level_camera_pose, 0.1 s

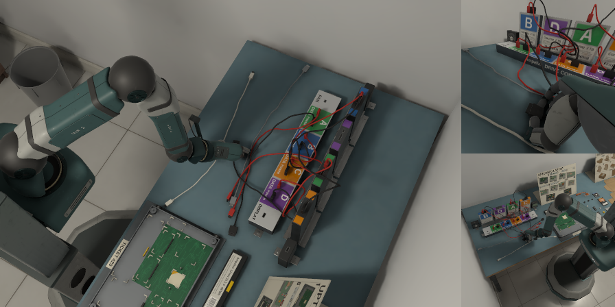R -89 1435 736, 16 85 51, 95 0 -31, 9, tips 18 29 106, 18 63 107, 6 44 67. Base. Camera 1431, -7 89 45, 100 7 0
R478859434516585551595500469009t500500500i500500500m500500500 B500500500

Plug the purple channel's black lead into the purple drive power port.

R478859434516585551595500470000t501510496i502490495m500501498
